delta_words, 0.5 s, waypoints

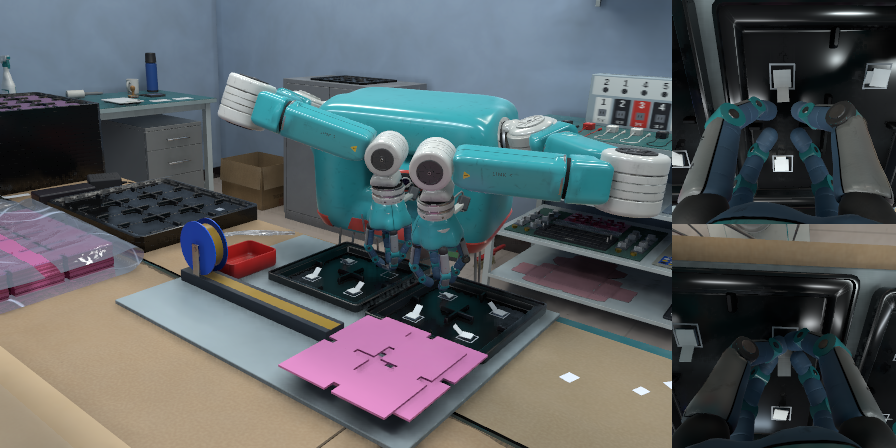R 114 427 1094, 9 99 11, 13 10 -99, 9, tips 0 -4 122, 9 0 123, 0 18 124, -17 0 124. L 188 411 969, 15 98 16, 98 -16 7, 22, tips 0 18 123, 18 0 123, 0 -17 123, -18 0 123. Base. Camera 1219, 1 31 95, 100 -2 0

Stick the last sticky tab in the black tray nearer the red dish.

R right 1 down 23 away 2 ccw 2 close 9t500502499i497500498m500492497r509500496 L right 0t500500500i499500499m500500500r500500500 B500500500
